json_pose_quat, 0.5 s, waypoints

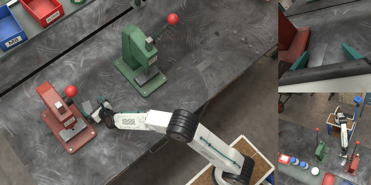R 985 291 17, 83 12 -54, 14 -99 0, 110. Camera 337 521 1694, 30 -26 -92, -64 -77 1
{"arm": {"position": [0.985, 0.291, 0.017], "rotation": [0.033, -0.875, -0.063, -0.480], "gripper": 0.110}}

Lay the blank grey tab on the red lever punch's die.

{"arm": {"position": [0.977, 0.290, 0.014]}}
